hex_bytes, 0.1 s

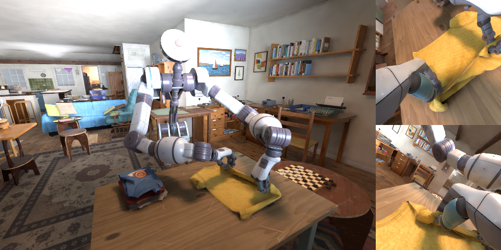R 220 489 859, 37 90 23, 77 -44 47, 0, tips 19 50 151, 25 70 154, 6 68 153. L 359 496 692, 37 90 24, 77 -44 47, 0, tips 17 -62 148, 30 -60 152, 4 -71 156. Base. Camera 1308, 0 27 96, 100 2 0

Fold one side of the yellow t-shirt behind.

7FE80A80C800800800FFF8008008008008008008008008007FA7EE7F4800800800FFF7F18A684D8077908317FF7B981A800800800
